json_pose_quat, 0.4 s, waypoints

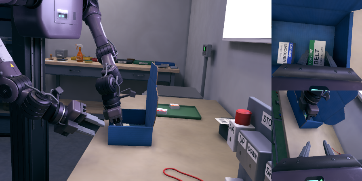R 504 -289 109, 48 76 -45, 67 2 74, 44. L 488 -79 21, 29 17 -94, 50 -87 0, 53. Base. Camera 975 -979 408, -43 88 -20, 89 45 6
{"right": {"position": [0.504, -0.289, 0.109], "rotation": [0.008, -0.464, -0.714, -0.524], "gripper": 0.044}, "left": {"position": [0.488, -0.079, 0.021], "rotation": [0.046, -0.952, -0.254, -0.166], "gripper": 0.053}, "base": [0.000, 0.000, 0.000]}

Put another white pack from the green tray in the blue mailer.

{"right": {"position": [0.503, -0.289, 0.109], "rotation": [0.007, -0.464, -0.714, -0.524]}, "left": {"position": [0.488, -0.079, 0.018], "rotation": [0.045, -0.952, -0.253, -0.167], "gripper": 0.069}}
